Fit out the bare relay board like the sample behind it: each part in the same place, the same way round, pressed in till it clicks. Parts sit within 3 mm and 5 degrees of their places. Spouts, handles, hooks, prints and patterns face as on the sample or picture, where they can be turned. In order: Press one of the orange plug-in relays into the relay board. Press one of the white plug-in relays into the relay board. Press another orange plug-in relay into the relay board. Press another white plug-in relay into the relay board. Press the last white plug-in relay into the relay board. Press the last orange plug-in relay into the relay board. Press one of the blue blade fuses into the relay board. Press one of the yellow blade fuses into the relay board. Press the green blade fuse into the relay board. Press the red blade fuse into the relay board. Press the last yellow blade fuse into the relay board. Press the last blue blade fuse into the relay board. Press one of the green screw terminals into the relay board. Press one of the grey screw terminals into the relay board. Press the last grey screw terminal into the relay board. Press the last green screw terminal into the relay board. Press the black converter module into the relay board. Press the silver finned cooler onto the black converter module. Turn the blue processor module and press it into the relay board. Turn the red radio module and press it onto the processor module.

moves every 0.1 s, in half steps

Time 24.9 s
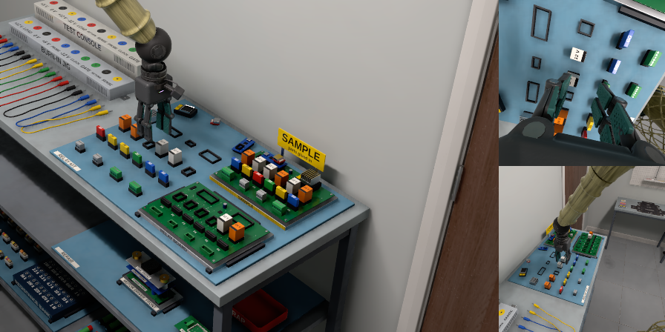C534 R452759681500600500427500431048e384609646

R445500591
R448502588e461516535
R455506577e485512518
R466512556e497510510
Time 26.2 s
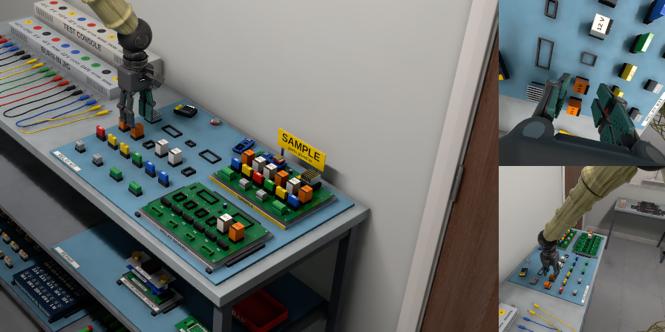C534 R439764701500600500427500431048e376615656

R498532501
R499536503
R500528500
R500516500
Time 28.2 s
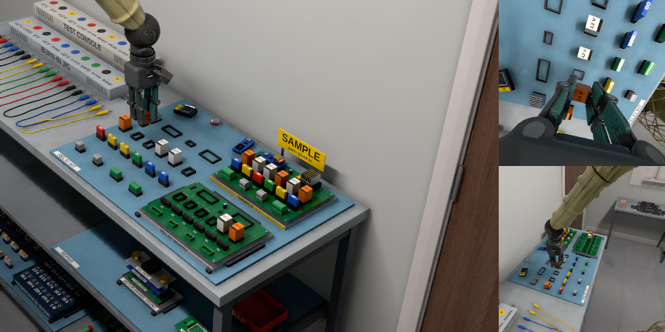C534 R447756688500600500427500431027e380607647

R553500403
R554500405
R553500403
R554500405
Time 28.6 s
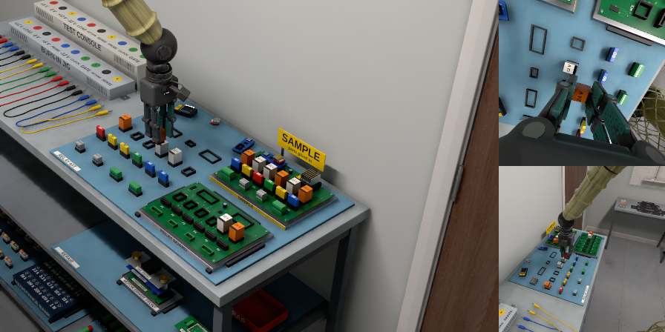C534 R459756668500600500427500431027e392604636

R553500403
R554498405
R554498405
R553500403
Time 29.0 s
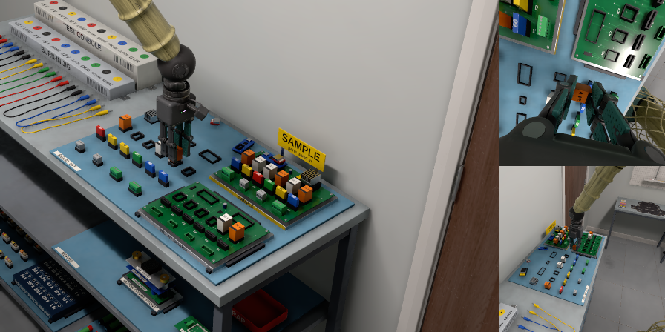C534 R471756647500600500427500431027e403603623

R553500403
R553500403
R554498405
R552500406
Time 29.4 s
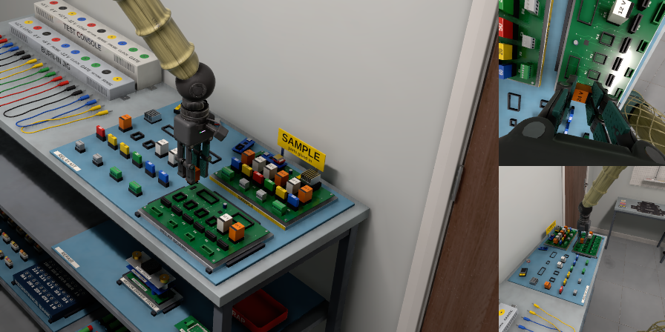C534 R483756627500600500427500431027e412603610

R551502408
R547506416e539512440
R535514437
R524522458
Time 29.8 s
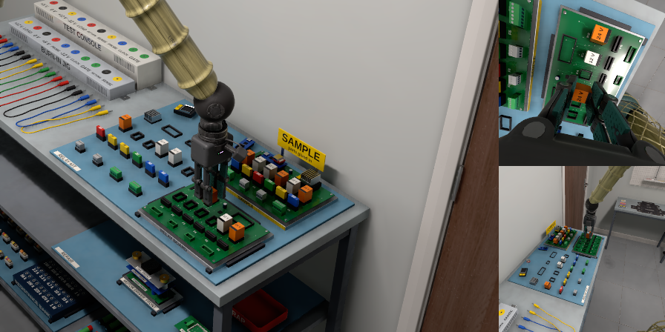C534 R493758609500600501427500431027e421605598

R511524482
R502520495
R498512501
R498506501
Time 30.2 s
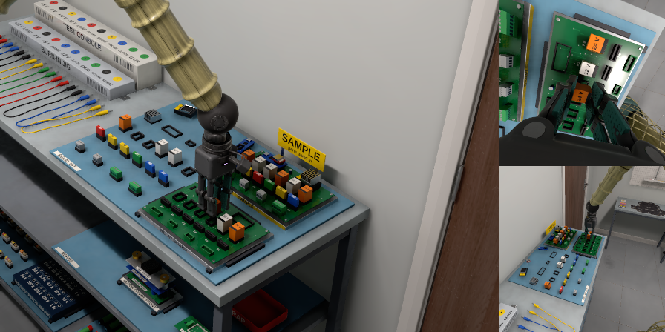C534 R494762606500600500427500431027e424608597

hold
hold
hold
R498512501
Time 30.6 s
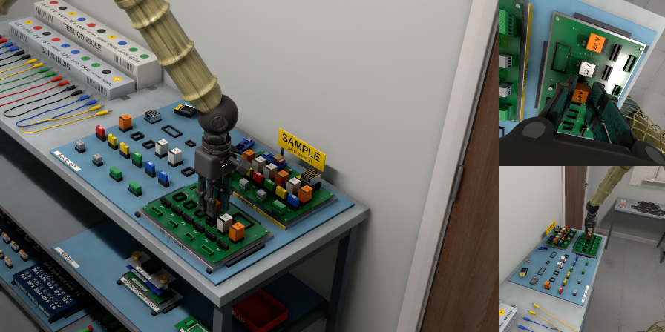C534 R494763606500600500427500431027e424608597

R499522503500502500500
R499522504
R499512504
R496508501
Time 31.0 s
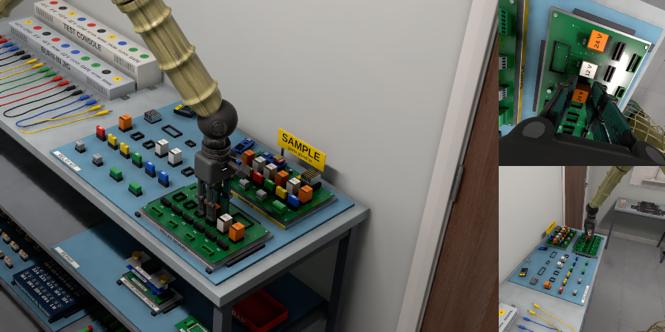C534 R494766607501600500427500432027e425611598

R493508498
R496508495501500502500
R499510492
R502510495
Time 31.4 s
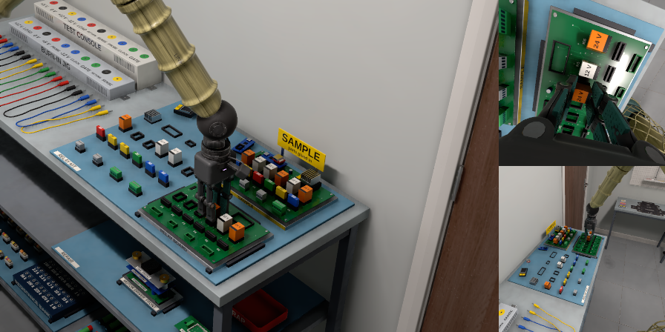C534 R494766606500600501427501432027e426611597

R504510501
R503518501
R498526501
R498532501
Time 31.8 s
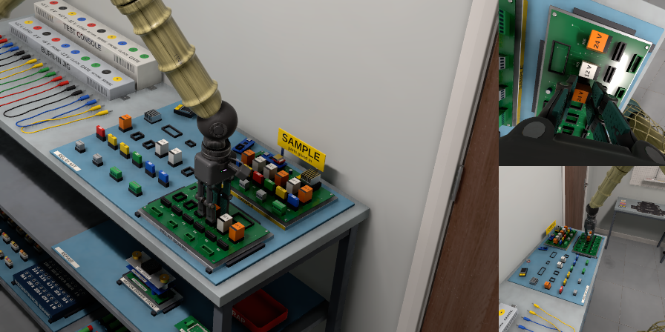C534 R494766607501600500427501432027e426611597

R500536500
R500542500
R500540500
R500542500
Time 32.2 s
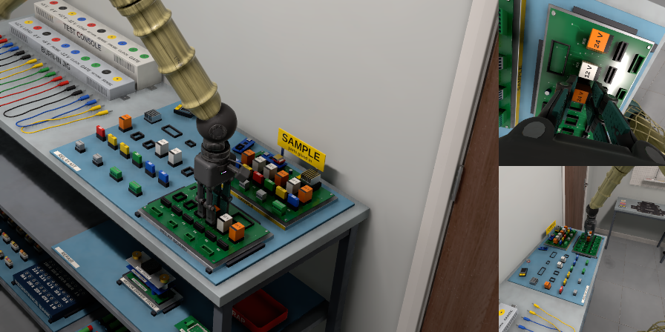C534 R494768607501600500427501432027e427613598

hold
hold
R500518500
R500500500
R500494500
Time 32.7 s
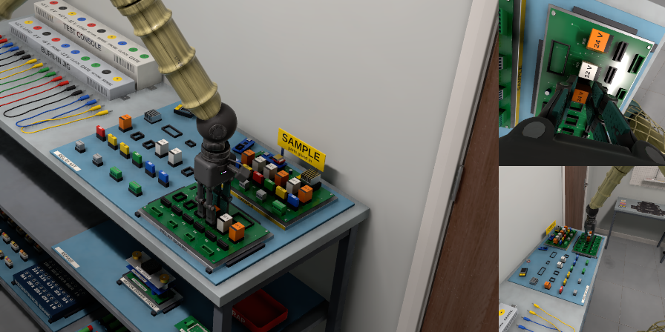C534 R494768607501600500427500432027e426612598

hold
hold
R499494503500500500510
R498494501500500500508
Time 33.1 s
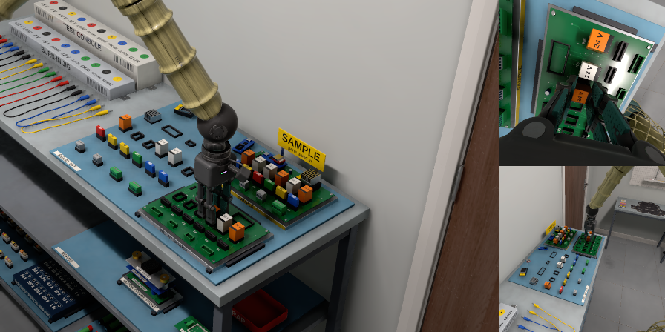C534 R494767607500600500427500432029e426612598

R498494501
hold
R500492500
R500476500
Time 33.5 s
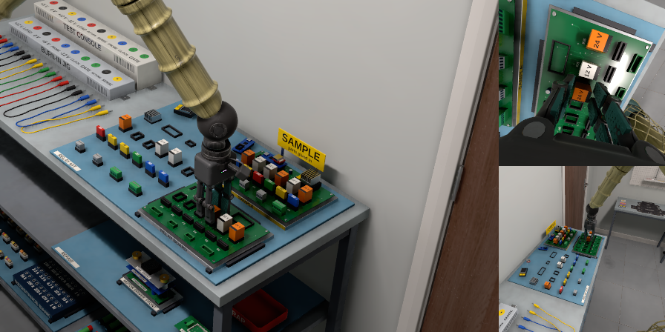C534 R494766607500600500427500432035e425611597

R493464515
R481466538
R472478565500500500513
R464490586
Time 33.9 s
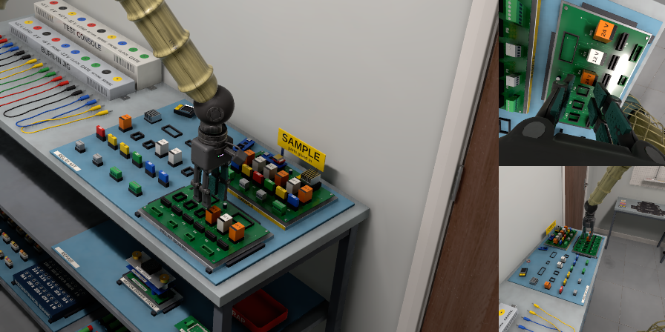C534 R491760614500600500427500432036e420606602

R461498600
R458500604
R458498604500498500500
R457498602
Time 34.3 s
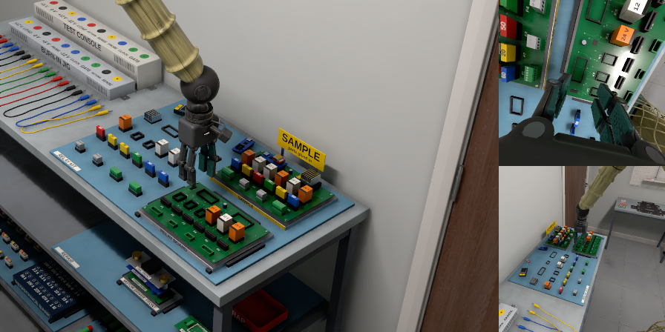C534 R482759635500600500427500431048e412607617

R458500604
R458500604
R459500601
R461502596e466512550
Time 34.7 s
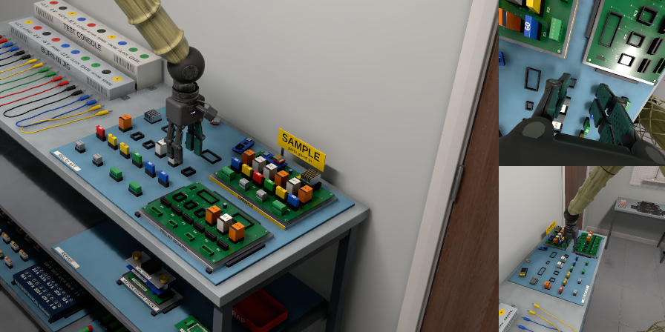C534 R473759657500600500427500431048e403609631

R467506581e474514541
R475512562e482514534
R484516539e493514522
R491518518
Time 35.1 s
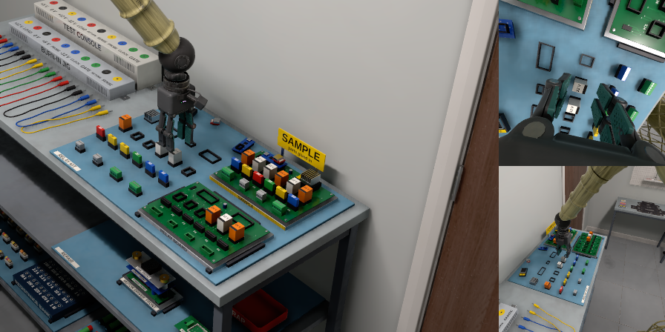C534 R468761671500600500427500431048e398612639

R497516503
R500510500
R500504500
hold
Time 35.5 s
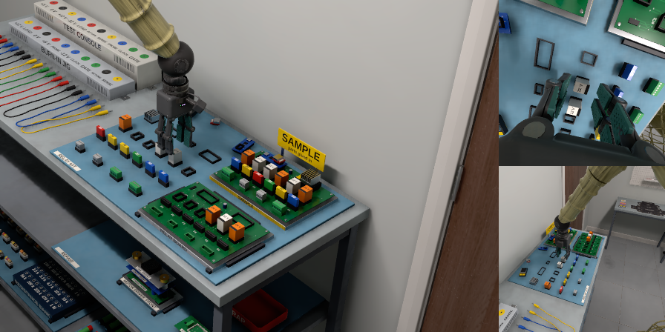C534 R467764672500600500427500431048e399614639

hold
hold
hold
R501500497
hold
